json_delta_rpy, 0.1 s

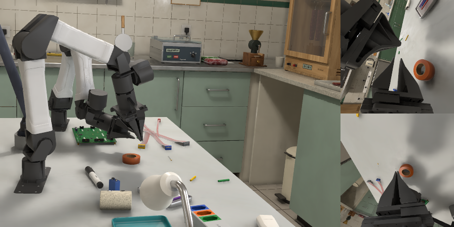R 355 -188 897, 25 21 -95, -88 -36 -31, 2. L 333 -137 890, 82 -55 -16, -25 -10 -96, 15. Camera 262 -1534 1277, 13 97 -22, 99 -12 6

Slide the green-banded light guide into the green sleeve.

{"right": {"position": {"x": -1.0, "y": 1.3, "z": 0.7}, "rotation": {"roll": -0.2, "pitch": -0.1, "yaw": 0.0}, "grip": 0.00}}
